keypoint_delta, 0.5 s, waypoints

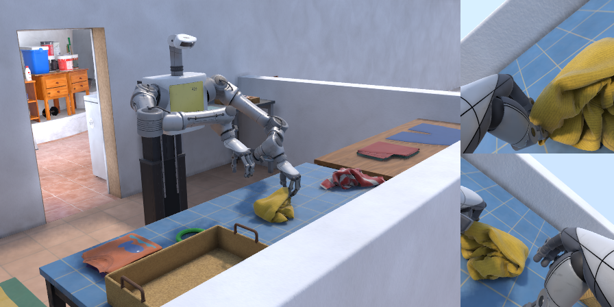R 35 618 1842, 0 100 0, 71 0 -70, 69, tips 12 9 134, 25 93 136, 6 94 135, -11 94 131. L 246 757 1916, 0 100 0, -71 0 70, 0, tips 17 -40 135, 24 -54 136, 4 -53 136, -11 -51 131. Base. Camera 810, -1 28 96, 100 3 0

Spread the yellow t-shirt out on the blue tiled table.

R500500500504500497497500503t500500500i500500500m500500500r500500500 L504448504497499502503499496t506461480i495523489m502513493r500499500 B500500500
